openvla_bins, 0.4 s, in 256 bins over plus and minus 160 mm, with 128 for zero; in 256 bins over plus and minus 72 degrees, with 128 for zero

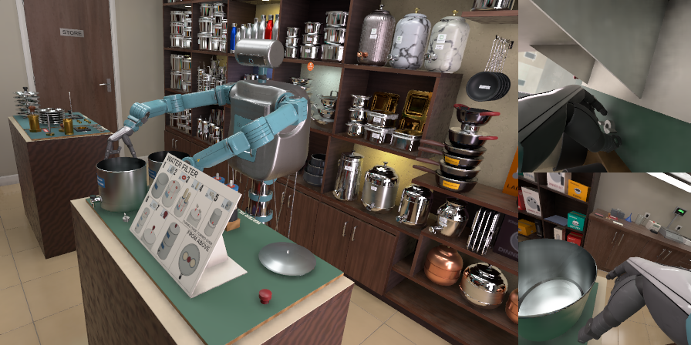R -585 -60 1414, 11 99 2, -89 10 -44, 71, tips 16 -13 123, 15 104 124, 6 43 75. L -184 188 1232, 26 87 41, -27 -34 90, 30, tips 15 -16 125, 15 -78 125, 6 -43 74. Base. Camera 632, 7 -94 -34

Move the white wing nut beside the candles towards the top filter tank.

128 128 128 128 128 128 189 128 128 128 128 128 128 128 128 128 128 128 129 128 128 128 58 128 124 128 128 132 128 128 128 128 128 128 128
